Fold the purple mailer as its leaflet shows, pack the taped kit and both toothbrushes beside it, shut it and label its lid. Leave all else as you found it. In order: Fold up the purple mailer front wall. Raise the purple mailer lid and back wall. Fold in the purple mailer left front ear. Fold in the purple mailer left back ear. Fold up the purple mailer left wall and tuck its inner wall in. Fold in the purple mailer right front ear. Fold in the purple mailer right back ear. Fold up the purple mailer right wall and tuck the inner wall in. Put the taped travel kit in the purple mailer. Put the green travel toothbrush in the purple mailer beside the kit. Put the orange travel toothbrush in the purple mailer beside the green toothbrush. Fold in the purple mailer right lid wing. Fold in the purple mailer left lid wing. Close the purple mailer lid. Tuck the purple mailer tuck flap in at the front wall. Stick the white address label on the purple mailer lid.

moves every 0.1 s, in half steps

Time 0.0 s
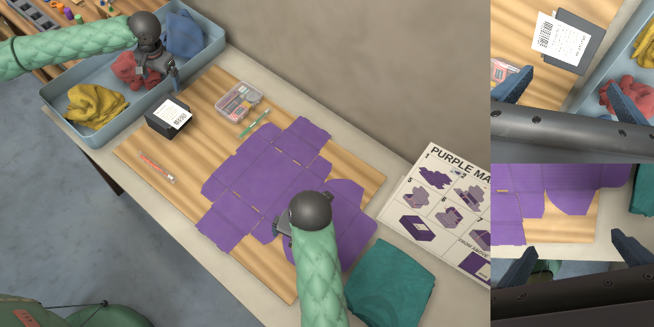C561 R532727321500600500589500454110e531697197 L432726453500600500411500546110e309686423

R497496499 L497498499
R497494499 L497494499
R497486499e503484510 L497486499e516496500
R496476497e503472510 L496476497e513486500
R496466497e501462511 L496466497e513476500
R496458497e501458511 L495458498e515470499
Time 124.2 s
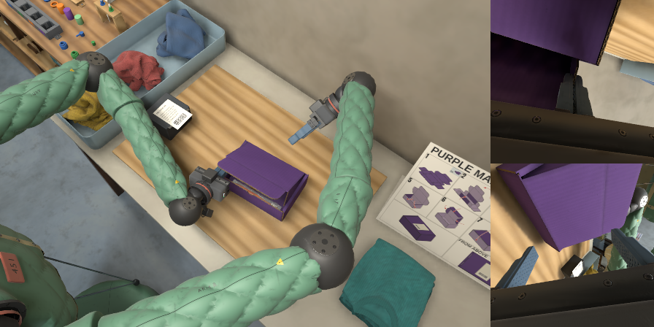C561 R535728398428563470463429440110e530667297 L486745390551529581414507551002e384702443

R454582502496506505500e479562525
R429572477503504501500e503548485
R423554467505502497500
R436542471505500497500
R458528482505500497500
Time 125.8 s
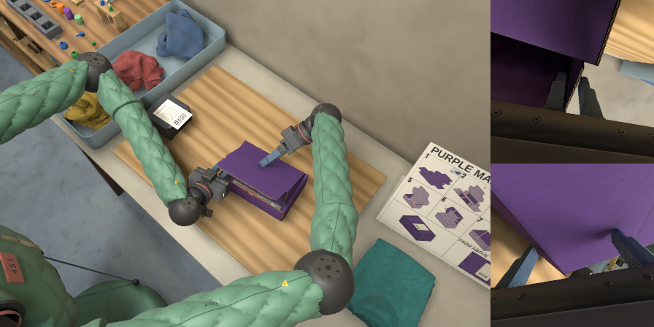C561 R516748393428564474461431440110e533677287 L486745390551529581414507551020e384703443

L485490481e505500497
L472482465500502500500e505502497
L458482473500518500505e472488520
L445486503500542500500e412450561
L434488524499558498500e367426581
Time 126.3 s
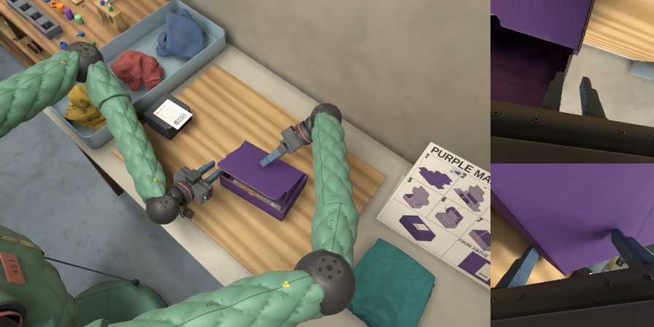C561 R516748393428564474461431440110e533677287 L476742386566529569426507567025e377698448

L442482522496552502500e373428568
R495500498504500498500 L460468506492538507496e402444546
R496504493516500491500 L495440478476516520500e448492517
R495512487527500483500 L517418456463500533492e490534494
R495518482539500475500 L527420445457494542500e534520486
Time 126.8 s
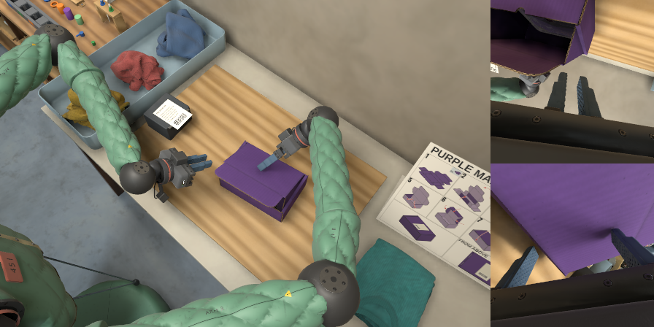C561 R515750392433572483456442431110e535676281 L472729383572553546440513579017e358690458

R493522483547500470500 L525434441454492545497
R493520488546500471500e517496430 L523454438454492545500
R493516490538500477500 L521472434454492545496
R495508496522500486500 L519488435451492544500e566508471
R496504497511500494500 L519498438451492544500e560522468
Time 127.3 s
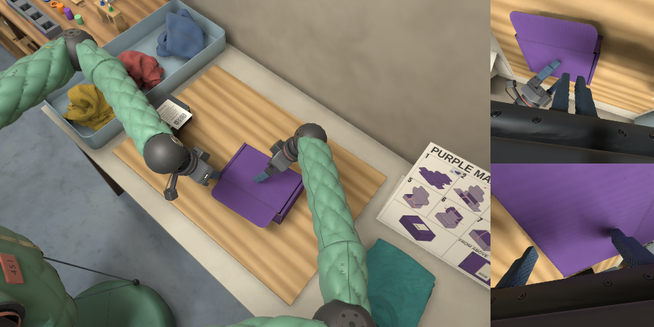C561 R514754390449586507448475419110e539674264 L479720366538590519428516567010e376689451

R496500502504500498500 L519510438451492544500e560538459
L517524434452492546490e556552456
R497498499 L519546430450490547500
L520568428449490548500
L517582439457492542500
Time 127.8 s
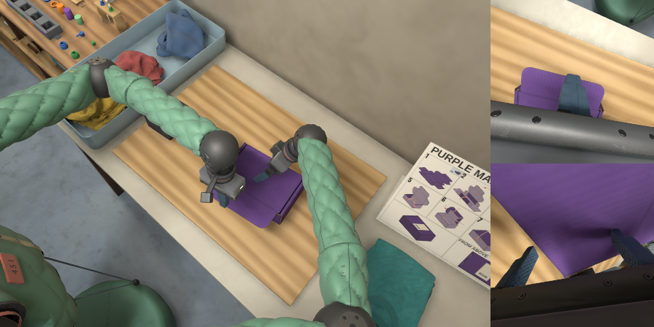C561 R514754390449586508447476419110e539674263 L485733348495597476417509555000e390704439

L512582459471496527500
L508574485486498512500
L507564505
L510546518
L510534522
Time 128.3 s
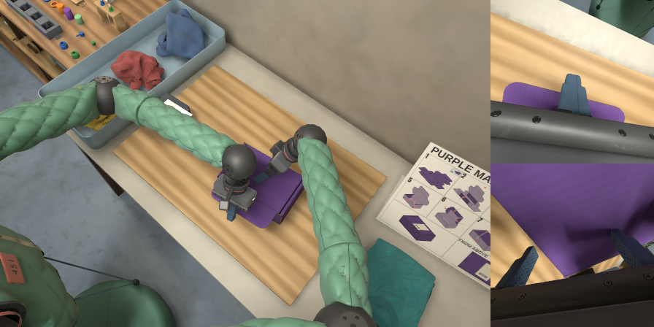C561 R514754390449586508447476418110e539674263 L488750347487594467415507553000e390716432

L506516515
L501504506
hold
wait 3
L496496502
hold
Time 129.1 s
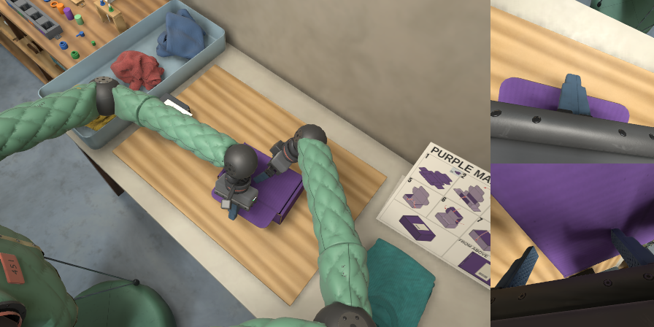C561 R514754390449586508447476418110e539674263 L489752348488594468415507553000e390717432

L498496501
hold
hold
R493498492500502500500 L496506500500502500500
R490498485500504500500 L494514501500504500500
R492498486500504500500 L494524501500504500500
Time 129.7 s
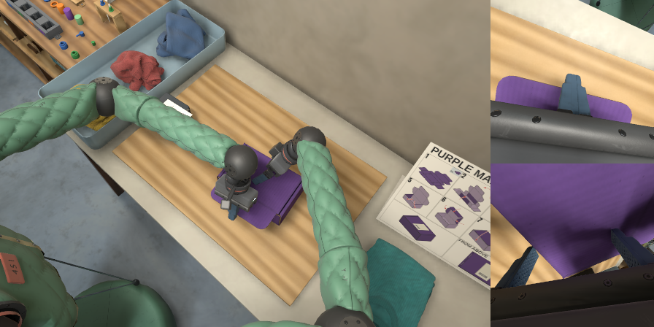C561 R513755388449586508446475419110e540674261 L489754349487594468416507554000e390718432

L496528502502502499500
R498494501495500503500 L498530505510500493500
R497492504489500506500 L502526508517500486500e502490504
R500490504488500507500 L503518510521500484500
R499490503487500509500 L502510508524500485500
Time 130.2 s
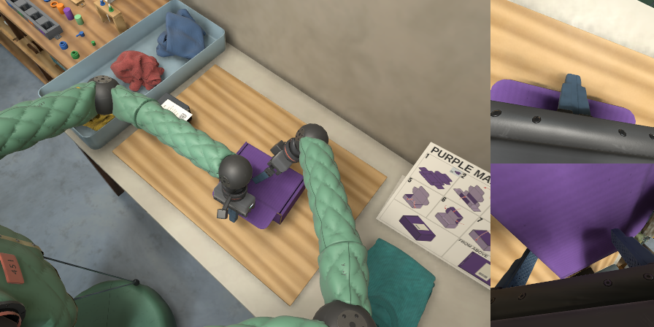C561 R514754388445584502447468422110e539674263 L489761350496598480417508556000e389717433

R498488501485500510500 L502506508524500485500
R498488501485500510500 L504504507524500485500
R499488503484500509500 L506500511521500484500
R497490504482500510500 L504498512521498484500
R497488504482500512500 L504494512522498486500
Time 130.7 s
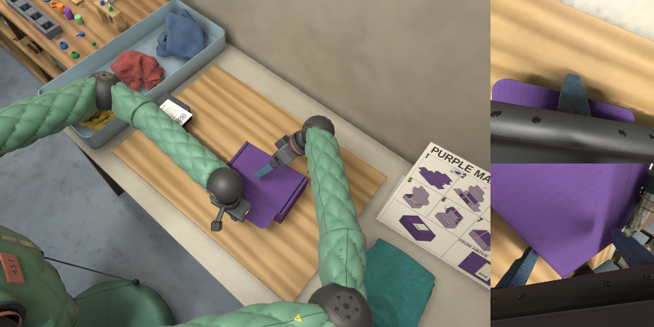C561 R515751389438578491450452428110e538674271 L491762352510600500418508557000e390713434

R496488502482500512500 L505492513524500485500
R497488499482500512500 L508488514524500485500
R496488500480498513500e483512557 L510484518523500483500
R496488500476498515500e481510565 L511476521523498483500
R496488500476500515500e479518559 L512472526520498487500
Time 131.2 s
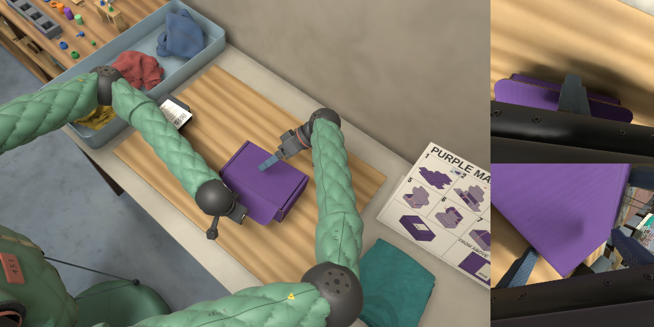C561 R516749391429568480457436437110e535675281 L492758355523595520419508558000e393708435

R496490500480500513500 L514470526516500491500
R495492498485498510500 L517466527511500494500
R495492498488498507500 L515472524e504480507
R495494498491500505500 L514474526e502480508
R495494498 L515478528
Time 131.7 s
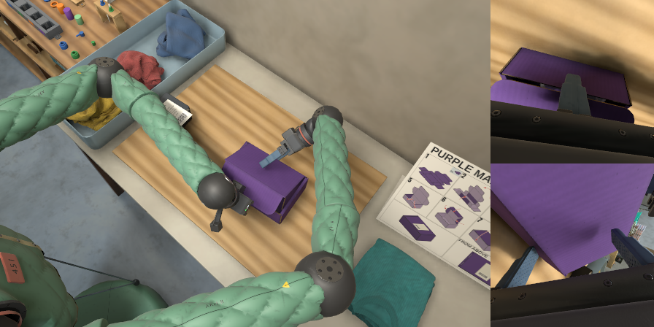C561 R516748392425561473461427443110e533677286 L497751361527593526419507559000e395701437

L515484528498500501500
L517490527496500502500
L517496527495498503500
L514500526493498504500
R494502497500500500500 L511500521495500503500
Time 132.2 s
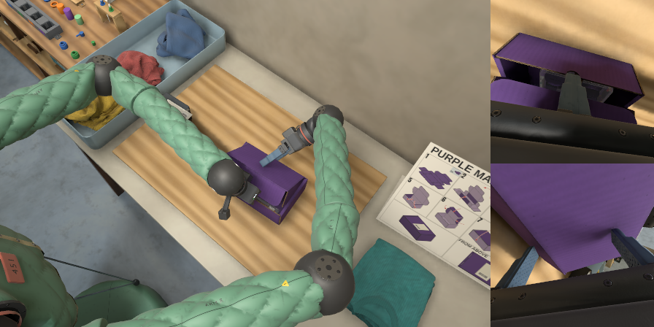C561 R516747392425560473462426444110e533677287 L501751367524594522419507558000e393701438

R494502497 L508496514496500502500
hold
hold
hold
R495504496508502493500
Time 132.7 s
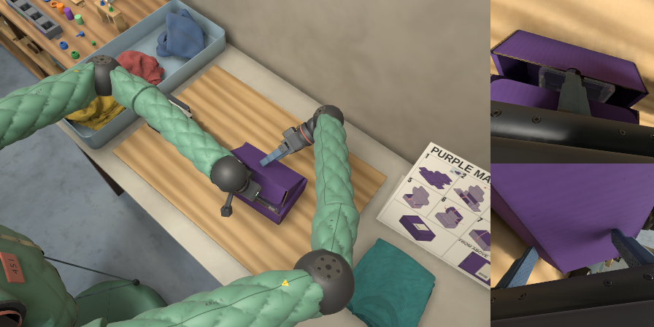C561 R516747392424559473462426445110e533677287 L502752368523595521419507558000e393701438

R496506493513504491500
R494512489517504486500
R492516489523502483500 L498490501
R490518490526500481500 L495486496
R490518490528498480500e510496463 L489480488
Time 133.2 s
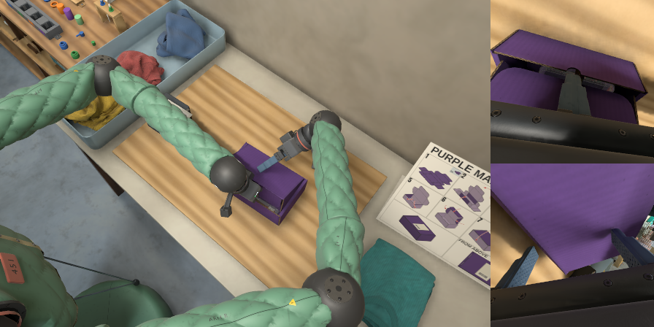C561 R515750390431571485453440435110e536676278 L501751367523595521419507558000e393701438

R491516491529498478500 L479468473e506492499
R493512492531500477500 L471456463e511486499
R491512491530500479500 L469444460e514484497
R493510492528500480500 L471444463e512484498
R495510496524500482500 L481462478
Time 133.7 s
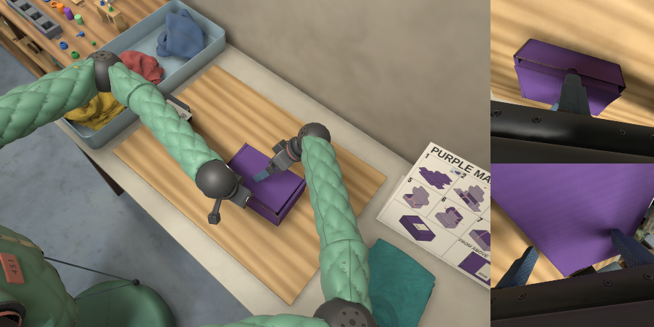C561 R514753388446584504445468423110e539673264 L495739359524595521419507558000e395697438

R495510496519500485500 L492484493
R495508498515500490500
R496504500510500493500
R495502498507500496500
hold
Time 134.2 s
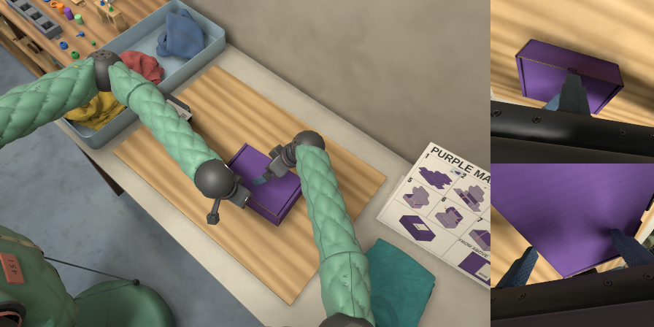C561 R514755388451586513443480420110e540673258 L495739359523595521419507558000e396696438

hold
hold
R504488498 L490496515509516504500
R512474496497500499500 L482496530521532509510
R528446494 L475494546528546514508
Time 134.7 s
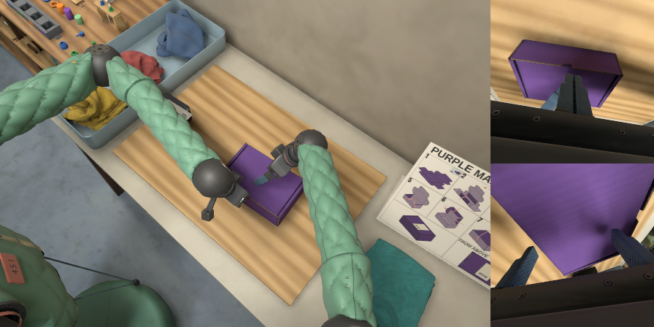C561 R516752387451587512443479421110e540672257 L492739363523594527429497570010e395692440

R543426488500500500490 L469496553534556520510
R552434483498500496500e503474496 L469494556534558525500e488430525
R555454479494498494467e502474504 L469494556531556529509e489428522
R554470478492496489500e500474513 L467494557527554533500
R552478479489494483460e499480519 L466496555524554537505
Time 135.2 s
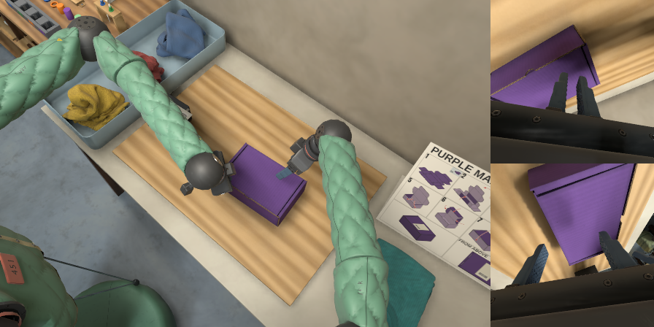C561 R529740382455589509443479421077e541664254 L486738376519589541472465589015e391674446

R551480477483492477464e498474530 L467494557522554540500
R548486476481492474460e497472533 L464494556518552545504
R541490480481492474474e497476536 L463494554515550549500
R533490485486492478500e497480536 L465492553515550549504e498470501
R518496490491496487500e496494527 L465496553514550551500e498458501
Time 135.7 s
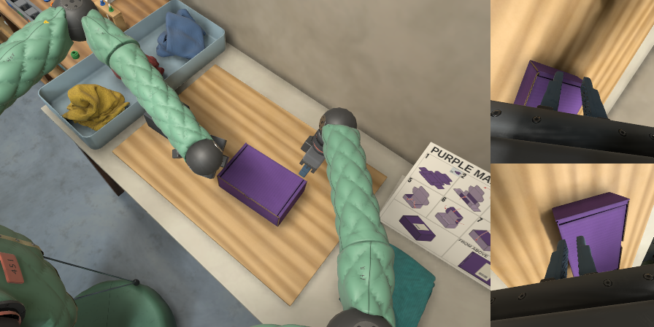C561 R542737377475597492444479420015e541655258 L476738392503586551539452578028e388659449

R504498495e497504524 L465498553510550552504
R499494498499500498500e498508522 L467490552505550552500
R497496499e498510517 L463496549500548550505
L464496551494546551500
L464496551489546556504
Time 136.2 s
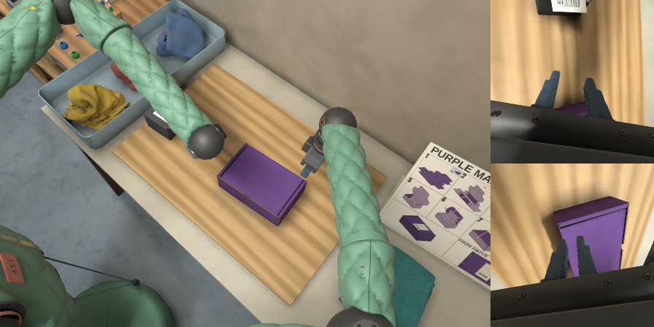C561 R542737376476597491444479420015e541655258 L468737407486583554586483549041e384647451

L464496551482546555500
L466496550478546553505
L466498550473548546500
L464496551466554546505
L465496553458560545500e461498516
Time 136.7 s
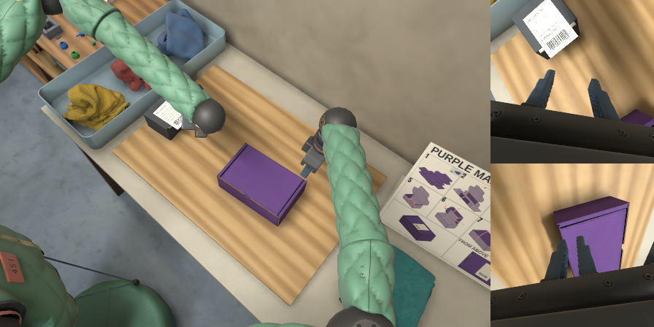C561 R542737376476597491444479420015e541655258 L459737420470585544595532502051e375642455

L466496555453564544506e458498516
L468498549455558538500
L467500548459550534500
L466502539472534524500
L467510531484518513500
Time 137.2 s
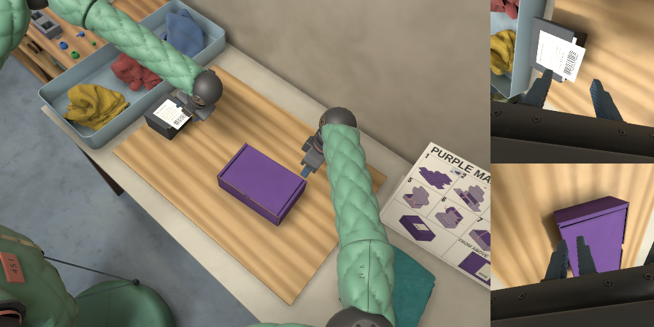C561 R542737377476597491444479420015e541655258 L451738433460587529572549451057e363642459

L473524521494508506500
L480534513
L487526505
L494508501
hold
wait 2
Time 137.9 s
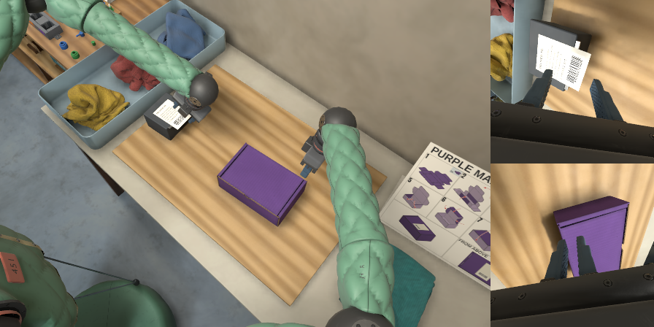C561 R542737377476597491444479420015e541655258 L448743435460587529570550449057e360646460

L490512503e512512498
L483530507500502500500e509520500
L478540510e501526502
L474544512502502499500e501532502
L477536512e496524502
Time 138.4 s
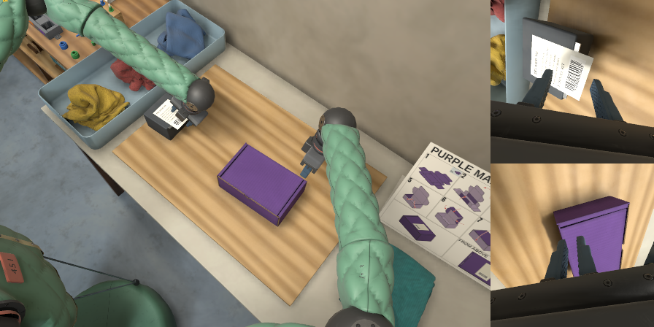C561 R542737376476597491444479420015e541655258 L444752437460587530570550448057e358649461

L481526510
L483520507
L489506506
L492496502
L496486500500500500491
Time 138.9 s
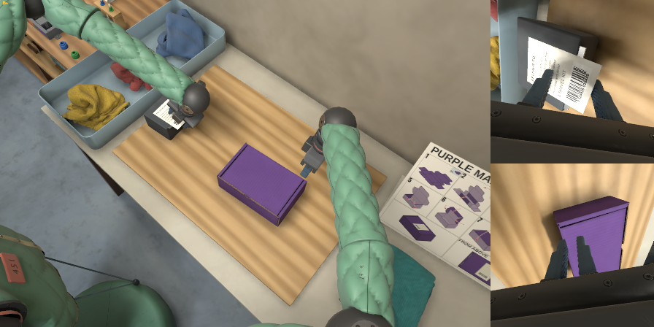C561 R542737377476597491444479420015e541655258 L441756439460587530570550449057e356651462

L500478500
L500476500500500500481
L497476499
L499480498
L499488498
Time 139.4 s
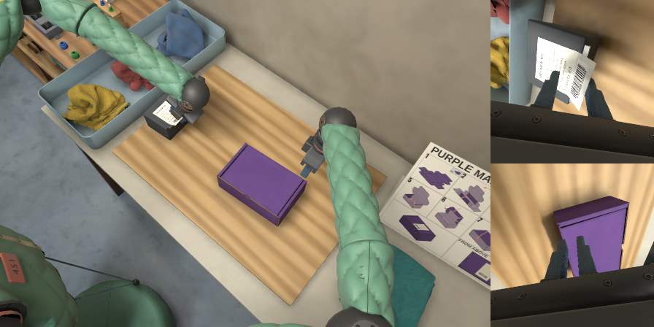C561 R542737377476597491444479420015e541656258 L441751439460587530570550448038e355648462

hold
hold
L497498499500500500462
hold
hold
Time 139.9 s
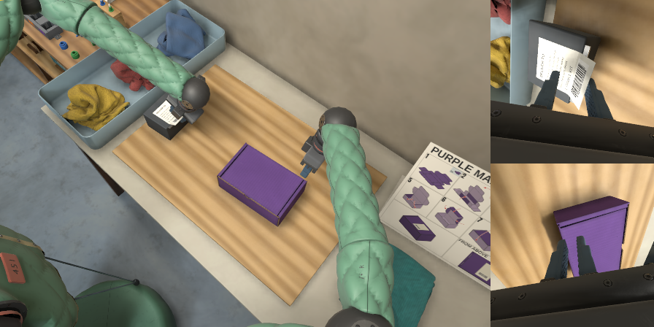C561 R542737377476597491444479420015e541656258 L441750439460587530570550448032e355648462

hold
hold
hold
L497496499
L496492500
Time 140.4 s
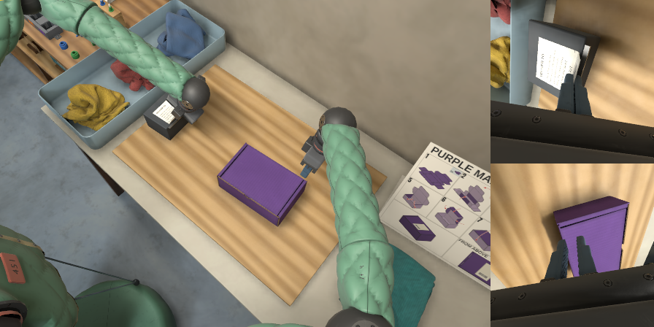C561 R542737376476597491444479420015e541655258 L441750439460587530570550448000e355648462

L496488500
L494480501
L490470503
L489462506
L489454508e497480499
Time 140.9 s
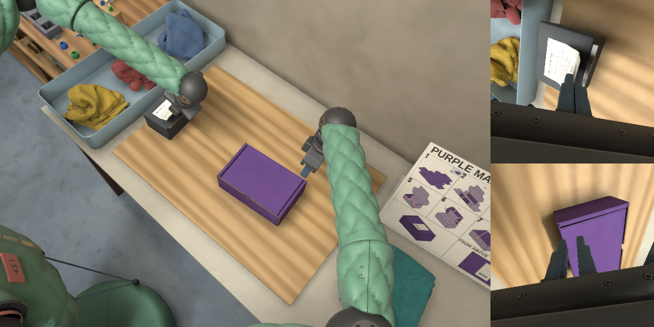C561 R542737377476597491444479420015e541655258 L440745440460587530570550448000e352645462

L489442508
L489432506
L492428502
L496432500
R497496499 L497456499
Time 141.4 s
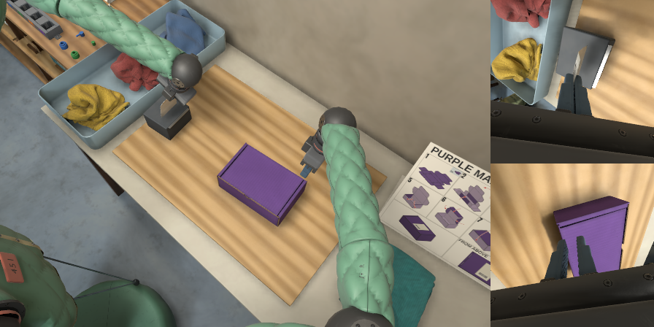C561 R542737377476597491444479420015e541655258 L438728441460587530570550448000e347637462

hold
hold
hold
hold
hold
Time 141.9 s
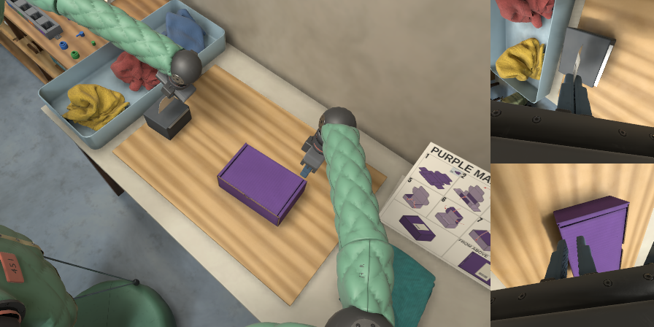C561 R542737377476597491444479420015e541655258 L438727441460587530570550448000e346636462

hold
hold
L536498469505522502500e565496485
L580498438510546501500e612486471
L622498407517566502500e651484455
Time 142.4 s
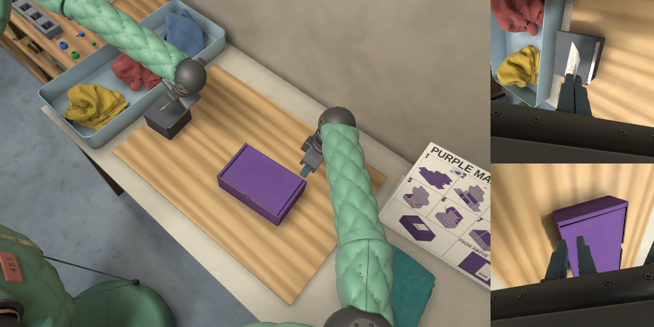C561 R542737377477597491444479420015e541655258 L446727435465585539560552440000e357634460

L639498395520576503500e661484440
L642496389520582503500e660484430
L631496397519576501500e634490432
L618498407516570500500e616494433
L607500412516566500500
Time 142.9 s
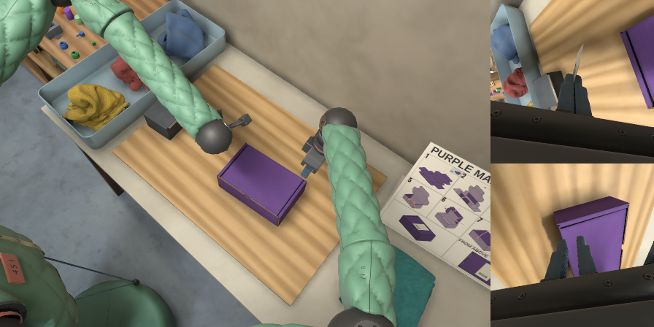C561 R542737376476597491444479420015e541655258 L481727408500575566511565425000e392628443

L601498418514562501500
L592498423514556501500
L582498429512550501500
L571498434510546501500
L558498444509540500500
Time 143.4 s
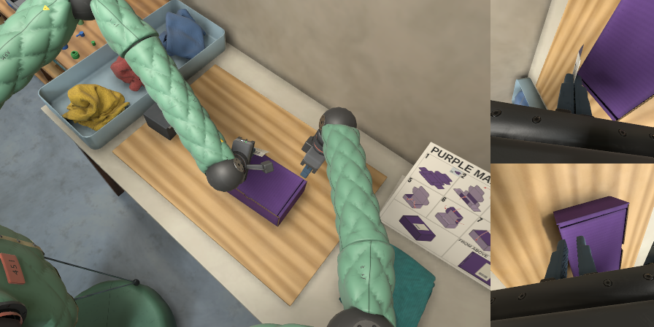C561 R542737376476597491444479420015e541655258 L505727388532567567475574438000e410625428

L546500450506532499500
L533502460504524500500
L523502463504520500500
L512502471503512501500
L500508475502506499500
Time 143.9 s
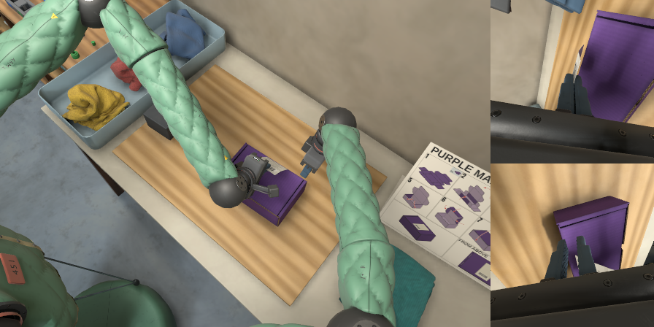C561 R542737376476597491444479420015e541655258 L514728377545564562462577448000e417625422

L492532481
L488554486500502500500
L487558489
R492498502 L486552487
R464502513503500496500 L487542489
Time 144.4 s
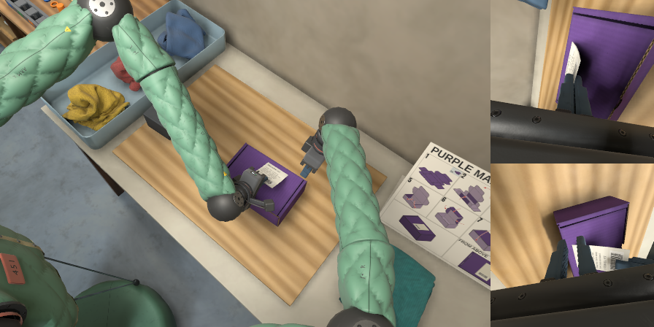C561 R542737377476597491444479420015e541655258 L512740373546564561461577449000e421633420

R431506524508502493500 L490534490
R409512533511502492500e496508527 L492528493
R407520534511502492500 L493522495
R428528523506502494500 L494518497
R459536508504502498500 L496510497
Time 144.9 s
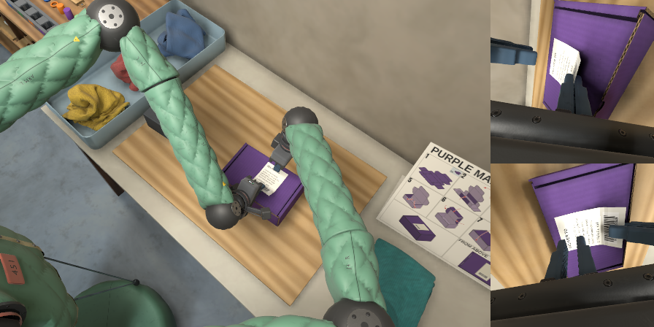C561 R522742384483598498442488420015e540656262 L510749371546564561461577449000e423639419

R480542502 L497504499
R491542496
R496534497
R497522499e497518515 L497496499
R496512500e497512515
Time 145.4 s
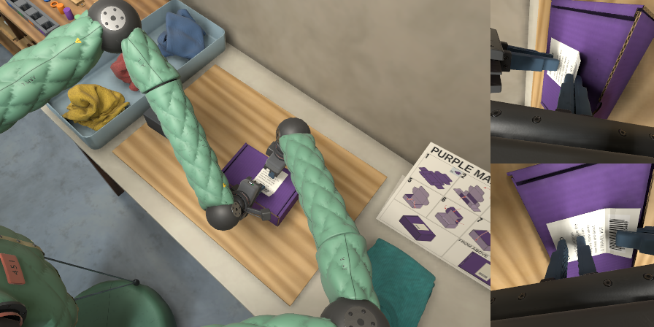C561 R520752384482598499441489420015e540661263 L510750371546564561461577449000e424639419

R496506500e498508513
R496506500e498514513
hold
hold
hold
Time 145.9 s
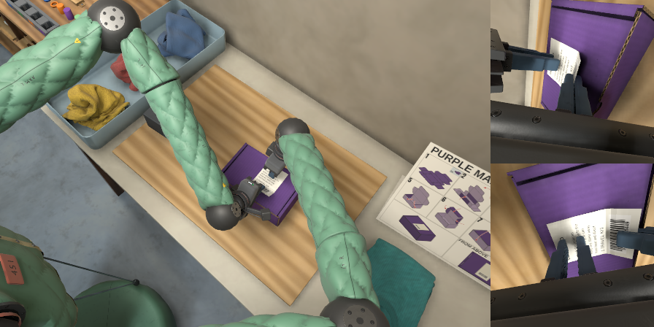C561 R520752384483599500441490420014e540661264 L510750371546564561461577449000e424640419

hold
L497496499500500500510
L497496499500500500509
hold
hold
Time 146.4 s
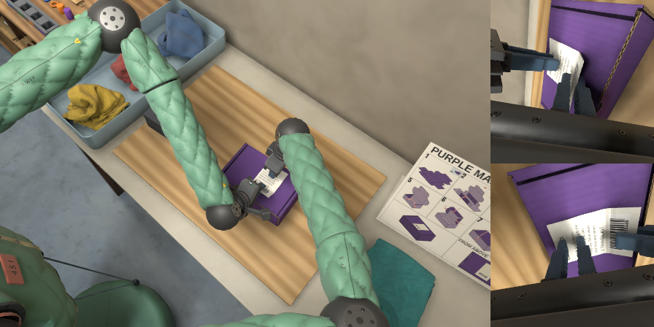C561 R520752384483599499441489420014e540661264 L511750371546564561461577449008e424640419

L496494497
L495490496
L492484493
L487480489
L482478480
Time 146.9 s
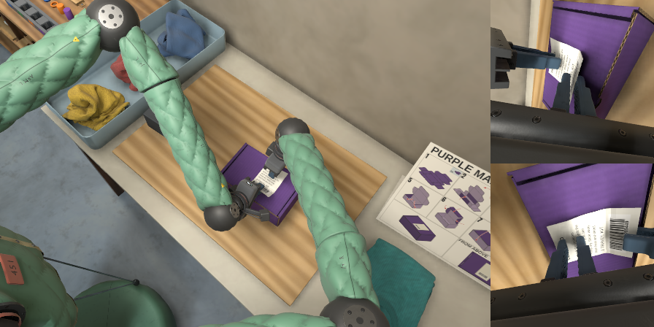C561 R520752384483599500441489420015e540661264 L509748370546564561461577449008e423638418

L474482469
L466484457
R495498498 L456482453
R493490495502500499515 L448478453
R479474477509502495500 L429474461
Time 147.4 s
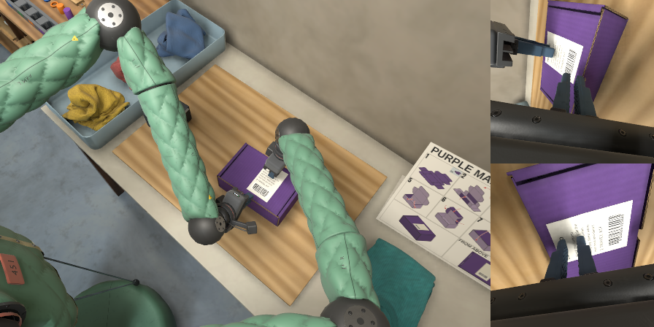C561 R520752384483599500441490420016e540660263 L500743359546564561461577449008e425635416

R466464459513502491522 L416468470
R460480447511502492500 L414466476
R460508451e503506464 L429472486
R474526469 L456486494
R491526491500500500500
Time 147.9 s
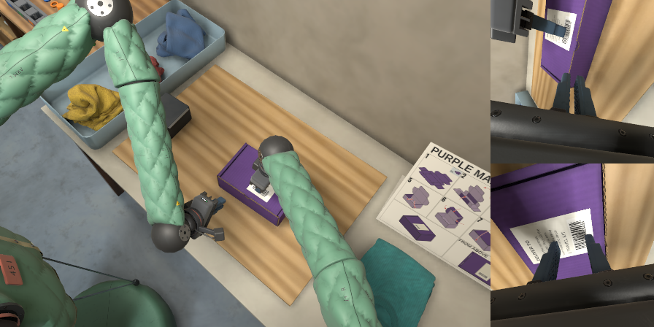C561 R511750373488599507440499420038e541659251 L482736354547564561461577449008e422630418

R498522501
R499512498
R496508497
R496508497500500500500
R496508497506502494500
